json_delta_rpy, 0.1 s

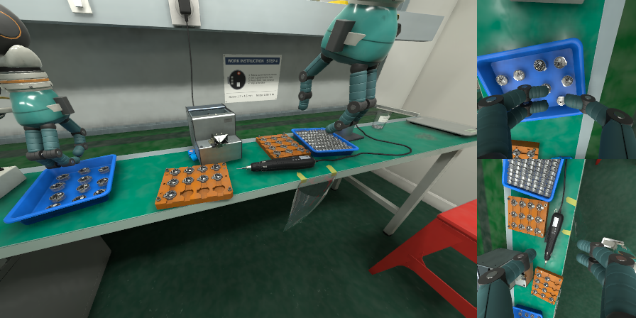R 416 -268 157, 27 -3 -96, -95 -18 -26, 63, tips 0 -41 146, 12 39 147, -12 39 146. L 584 224 50, -1 -1 -100, 100 -3 -1, 21, tips 0 19 130, 12 -19 131, -12 -19 131. Base. Head -18 31. Camera 179 -28 239, 81 -27 -52, -31 -95 0

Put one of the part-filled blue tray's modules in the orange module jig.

{"left": {"position": {"x": 0.5, "y": 0.4, "z": 0.1}, "rotation": {"roll": 0.0, "pitch": 0.0, "yaw": 4.1}, "grip": 0.17}}
